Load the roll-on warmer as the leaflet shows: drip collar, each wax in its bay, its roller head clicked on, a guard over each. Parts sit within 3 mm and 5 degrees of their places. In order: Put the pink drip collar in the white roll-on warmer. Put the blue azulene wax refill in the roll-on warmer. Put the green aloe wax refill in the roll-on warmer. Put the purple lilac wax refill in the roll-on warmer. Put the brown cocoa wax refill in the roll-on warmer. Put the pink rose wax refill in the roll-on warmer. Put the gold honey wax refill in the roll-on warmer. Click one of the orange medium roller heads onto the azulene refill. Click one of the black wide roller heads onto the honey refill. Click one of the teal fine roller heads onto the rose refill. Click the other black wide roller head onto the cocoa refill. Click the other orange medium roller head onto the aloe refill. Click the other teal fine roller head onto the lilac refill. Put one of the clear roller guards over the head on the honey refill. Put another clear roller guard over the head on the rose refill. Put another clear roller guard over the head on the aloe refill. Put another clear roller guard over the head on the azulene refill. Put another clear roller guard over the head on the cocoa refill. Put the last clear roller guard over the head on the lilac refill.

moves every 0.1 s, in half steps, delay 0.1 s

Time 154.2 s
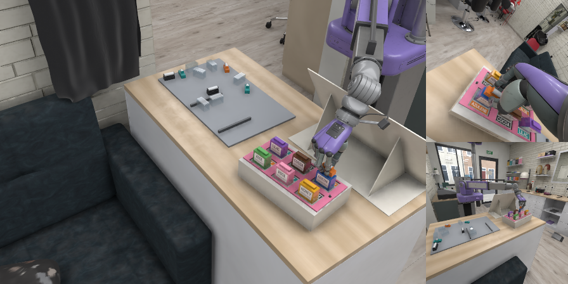C541 R583711474500600500424500436014t515532622i523561623m506561623r492528565l483531557e609661519

hold
hold
R500502502t502525490i499489497m499487494r500501500l501500502
R500506502t505538479i497481494m499479489l501500503
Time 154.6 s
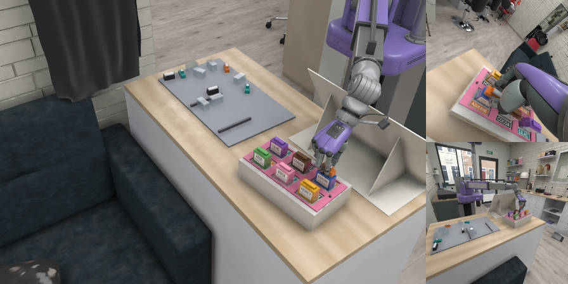C541 R583711474500600500424500436014t515532622i523561623m506561623r492529564l483531557e609661519

R500510502t507544472i496477491m499476486r500500499l501500502
R500516502t507544472i496476491m499475486l501500500
R500522502
R500526502t507544471i491479492
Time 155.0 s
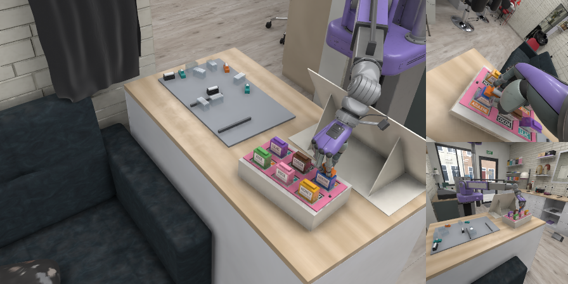C541 R583712474500600500423500436012t514533622i528559622m507561622r492529565l483531557e609662519

R500530502t508545471i492477491r499500498
R500530502
Ri490479492
hold
